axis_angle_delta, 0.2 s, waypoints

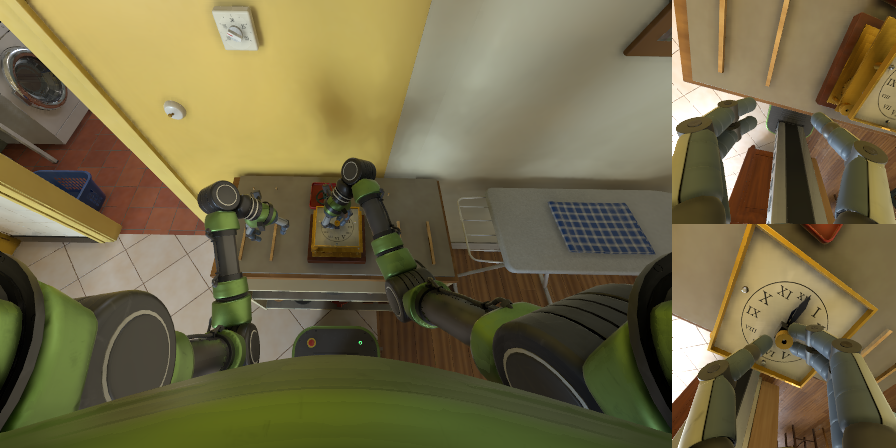R 504 -3 165, 0 0 -100, 56 -83 0, 18, tips 0 -21 146, 12 13 147, -12 13 147. L 440 210 214, 0 0 -100, 18 -98 0, 60, tips 0 39 146, 12 -38 147, -12 -38 146. Base. Head 0 63. Camera 98 1 953, 45 0 -89, 0 -100 0

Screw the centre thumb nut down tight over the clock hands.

right position: -0.1 0.1 0.0; rotation: 0.00 0.01 -1.00 8.0; gripper: 0.9; thumb: 0.0 0.7 -0.2; index: 0.0 -0.4 -0.2; middle: 0.0 -0.3 -0.2
left position: 0.0 0.0 0.0; thumb: 0.0 0.0 0.0; index: 0.0 0.0 0.0; middle: 0.0 -0.1 0.0
base: 0.0 0.0 0.0
